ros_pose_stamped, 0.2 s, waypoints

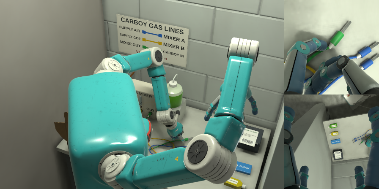R 363 -211 708, 0 0 -100, 0 100 0, 126, tips 0 -73 123, 72 0 123, 0 72 123, -72 0 123. L 391 353 38, 44 11 -89, 87 21 46, 0, tips 0 -23 80, 18 0 123, 0 6 96, -18 0 123. Base. Camera -12 -948 1426, 12 77 -63, 99 -16 -2
right_pose: {position: {x: 0.3628, y: -0.2111, z: 0.7082}, orientation: {x: 0.000, y: -1.000, z: 0.000, w: 0.001}}
right_gripper: {position: 0.1261}
right_thumb: {thumb_x: 0.0000, thumb_y: -0.0726, thumb_z: 0.1232}
right_index: {index_x: 0.0724, index_y: 0.0000, index_z: 0.1233}
right_middle: {middle_x: 0.0000, middle_y: 0.0724, middle_z: 0.1233}
right_ring: {ring_x: -0.0724, ring_y: 0.0000, ring_z: 0.1233}
left_pose: {position: {x: 0.3907, y: 0.3527, z: 0.0379}, orientation: {x: 0.602, y: 0.764, z: 0.184, w: 0.146}}
left_gripper: {position: 0.0000}
left_thumb: {thumb_x: 0.0000, thumb_y: -0.0231, thumb_z: 0.0796}
left_index: {index_x: 0.0184, index_y: 0.0000, index_z: 0.1232}
left_middle: {middle_x: 0.0000, middle_y: 0.0063, middle_z: 0.0960}
left_ring: {ring_x: -0.0183, ring_y: 0.0000, ring_z: 0.1232}
base: {forward: 0.0000, left: 0.0000, turn_left: 0.000}

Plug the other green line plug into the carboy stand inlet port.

right_pose: {position: {x: 0.3627, y: -0.2110, z: 0.7082}, orientation: {x: 0.000, y: -1.000, z: 0.000, w: 0.001}}
left_pose: {position: {x: 0.4024, y: 0.3557, z: 0.0336}, orientation: {x: 0.601, y: 0.764, z: 0.184, w: 0.146}}
left_thumb: {thumb_x: 0.0000, thumb_y: -0.0233, thumb_z: 0.0850}
left_index: {index_x: 0.0183, index_y: 0.0000, index_z: 0.1233}
left_middle: {middle_x: 0.0000, middle_y: 0.0141, middle_z: 0.0839}
left_ring: {ring_x: -0.0182, ring_y: 0.0000, ring_z: 0.1232}
